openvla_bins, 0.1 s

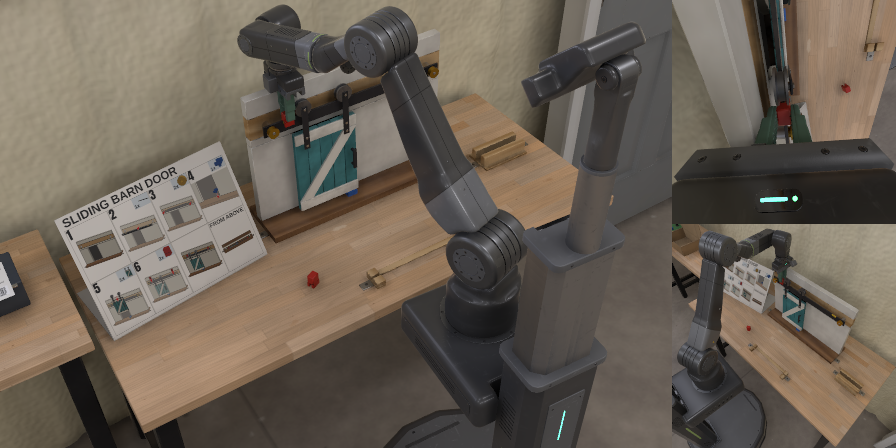R -112 -256 1922, 5 73 68, 51 57 -65, 17. Base. Camera 1430, -4 -74 -67

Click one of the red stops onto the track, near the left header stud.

128 128 128 128 128 128 73 128 128 128
